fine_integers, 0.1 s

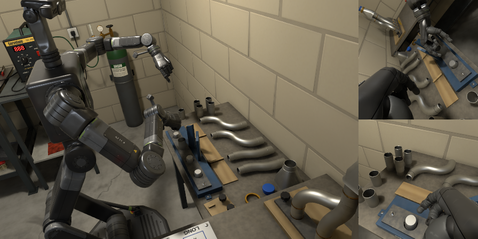R 386 56 130, -12 52 -85, 99 11 -7, 36, tips 15 11 124, 15 82 126, 6 43 74, -10 40 66, -22 39 60. L 460 281 282, 27 -4 -96, -1 100 -4, 32, tips 15 -14 124, 15 -79 125, 6 -44 74, -10 -40 66, -21 -39 60. Base. Camera 181 -1060 876, 19 82 -53, 94 -31 -13
38643,5564,13001,-17832,-19538,-4296,3635,1505,1118,12449,1513,8180,12561,598,4325,7440,-1015,4036,6606,-2168,3904,5956,46011,28099,28224,-173,28650,-590,3210,1537,-1438,12428,1502,-7934,12524,626,-4363,7400,-984,-3980,6596,-2119,-3903,5963,0,0,0

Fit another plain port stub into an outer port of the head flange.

40483,10947,12594,-16816,-19671,-4867,3657,1509,1106,12447,1515,8201,12562,614,4372,7431,-1019,4040,6638,-2117,3873,5982,46004,28084,28217,-170,28652,-581,3198,1546,-1398,12429,1581,-7917,12519,628,-4368,7370,-988,-3978,6582,-2138,-3947,5931,6,2,2
